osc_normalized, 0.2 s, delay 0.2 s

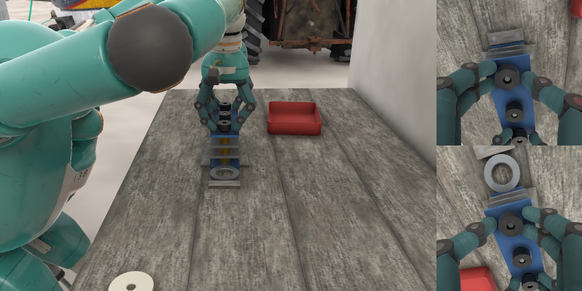R 452 -48 96, -1 4 -100, -98 20 2, 28, tips 0 -23 145, 12 23 146, -12 22 146. L 450 73 97, -1 -4 -100, 98 -19 0, 28, tips 0 22 145, 12 -22 146, -12 -24 147. Base. Camera 476 -784 385, -5 91 -42, 100 4 -2

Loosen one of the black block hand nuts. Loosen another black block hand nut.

[-0.003, -0.004, 0.004, -0.003, 0.028, -0.699, 0.65, 0.000, 0.025, 0.000, 0.000, -0.027, 0.000, 0.000, -0.028, 0.000, -0.003, -0.003, 0.003, -0.009, -0.026, -0.692, 0.63, 0.000, -0.022, 0.006, 0.000, 0.023, 0.007, 0.000, 0.026, 0.000, 0.000, 0.000, 0.000]
